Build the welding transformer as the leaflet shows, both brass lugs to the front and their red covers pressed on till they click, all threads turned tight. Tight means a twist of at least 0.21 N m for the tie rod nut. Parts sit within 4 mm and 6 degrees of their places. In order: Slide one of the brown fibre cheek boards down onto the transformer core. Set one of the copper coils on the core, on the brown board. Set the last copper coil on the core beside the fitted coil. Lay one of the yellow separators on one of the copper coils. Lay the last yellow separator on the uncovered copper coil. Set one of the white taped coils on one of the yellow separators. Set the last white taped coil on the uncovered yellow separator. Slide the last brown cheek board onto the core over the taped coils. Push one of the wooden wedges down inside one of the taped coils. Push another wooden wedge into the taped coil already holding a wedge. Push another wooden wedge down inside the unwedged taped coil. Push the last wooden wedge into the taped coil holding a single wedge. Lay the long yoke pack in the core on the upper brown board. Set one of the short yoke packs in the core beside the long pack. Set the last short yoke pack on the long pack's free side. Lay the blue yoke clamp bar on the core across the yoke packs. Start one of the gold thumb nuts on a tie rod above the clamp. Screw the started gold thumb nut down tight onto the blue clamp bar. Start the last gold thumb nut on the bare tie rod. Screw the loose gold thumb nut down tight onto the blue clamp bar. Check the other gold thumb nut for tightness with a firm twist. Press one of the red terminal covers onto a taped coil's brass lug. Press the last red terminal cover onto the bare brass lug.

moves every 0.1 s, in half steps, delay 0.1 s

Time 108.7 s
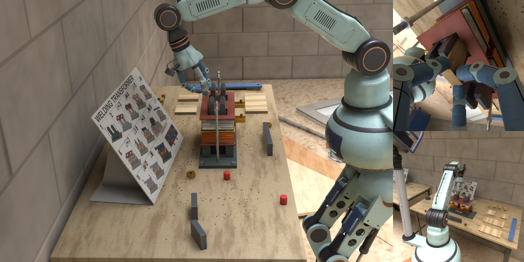C525 R498647629538593501460515591018t500478647i504503640m480513647e557573645

R502562500
R500546500500500502500
R502526500
hold
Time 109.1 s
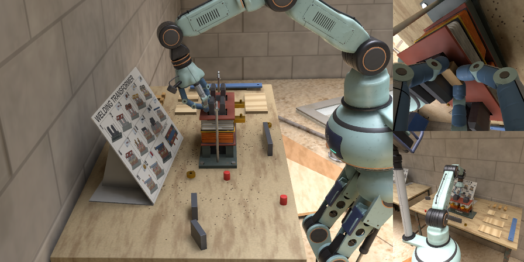C525 R498659629536593501460514590018t500478647i504503640m480513647e556575644

R500502500
hold
Rt500511496i500499500m512490494
Rt500504499i500499500m503495498
R500498500t500499500i501501500m499500500
Rt500497500i503502500m497501500
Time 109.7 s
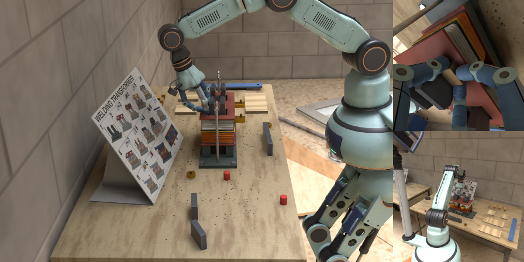C525 R498659629536593501460514590019t500478647i505503640m479514647e556575644

Rt500495500i505503501m496502500
Rt500490499i516509504m490504499
Rt500490499i517510506m489503500
Rt500490499i516509505m489503499
